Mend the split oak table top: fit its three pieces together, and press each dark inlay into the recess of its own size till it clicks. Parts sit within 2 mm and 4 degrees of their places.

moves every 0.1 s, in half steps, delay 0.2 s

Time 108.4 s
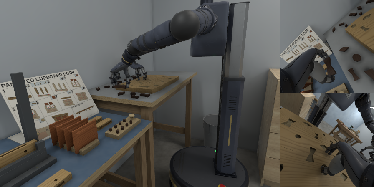C516 R500566578514598483565478427050t517514625i523580625m506579625r490540566l479539560e545504626 L473555482498600501586503449066t515494624i524412625m506413625r490458557l478459552e538491403

R487500487t501499500 Li500502501
R486500483 Lt500493500r500500501
R490500485t498499500 Lt501492500
R495500492t497499500 Lt501488500i500505500m500508499
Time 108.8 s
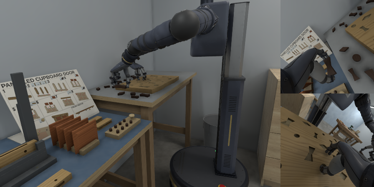C516 R499566577515598484565478427050t519514625i523580625m506579625r490540566l479539560e544504624 L473555482498600501586503449066t515494624i524412625m506413625r490458557l478459552e538491403

R498502494 Lt501486500i500506500m500509499r500500499l501499499
Rt497500500
Rt497500500 Lt500485499r500499498l500499499
Rt497500500
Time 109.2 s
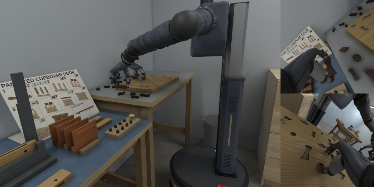C516 R498566575515598484565478427051t517513625i523580625m506579625r490540566l479539560e542504622 L473555482498600501586503449066t515493624i524413626m506413625r490458558l478459552e538491403

Rt497500500
hold
Rt497500500
R499500498
Rt497500500 Lt501486500
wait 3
R499502498
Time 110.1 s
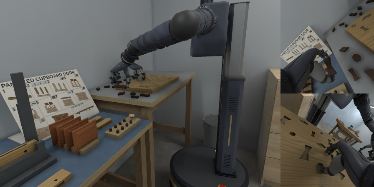C516 R497566575515598484565478427050t515514625i523580625m506579625r490540566l479539560e542504621 L473555482498600501586503449065t515493625i524413626m506413625r490457556l478458551e538491403

hold
hold
Rt497501499
R499502498
hold
hold
R499500496
hold
Rt496500500
Rt496501500
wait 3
R498500497t495501500
hold
hold
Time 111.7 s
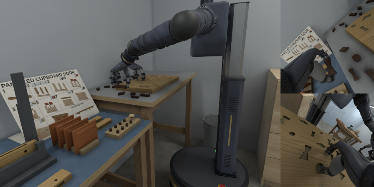C516 R497566575515598484565478427050t516514624i523580625m506579625r490540566l479539560e542504621 L473555482498600501586503449065t515493625i524413626m506413625r490457556l478458551e538491403

Rt496501500
hold
hold
hold
